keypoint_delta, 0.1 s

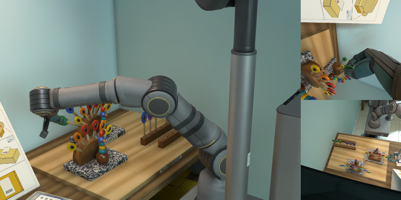R -294 513 1203, 48 65 59, -78 0 63, 3, tips 12 32 104, 18 47 104, 3 49 104. Base. Camera 717, -1 35 94, 100 2 0

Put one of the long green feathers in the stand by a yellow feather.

R475535466498499504505499498t500508497i499496498m500496498 B500500500
